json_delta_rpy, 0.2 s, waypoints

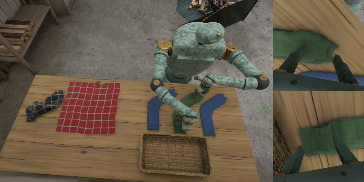R 655 -90 822, 0 -1 -100, -100 1 0, 68. L 391 63 823, 1 0 -100, -49 87 0, 70. Base. Camera 982 -398 1900, -48 -2 -88, -7 100 1

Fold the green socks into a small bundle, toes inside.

{"right": {"position": {"x": 0.9, "y": 1.1, "z": 12.5}, "rotation": {"roll": 0.2, "pitch": 0.0, "yaw": -0.2}}, "left": {"position": {"x": -0.6, "y": 1.7, "z": 13.7}, "rotation": {"roll": -0.1, "pitch": 0.0, "yaw": 0.1}}, "base": {"forward": -0.3, "left": 0.0, "turn_left": 0.0}}
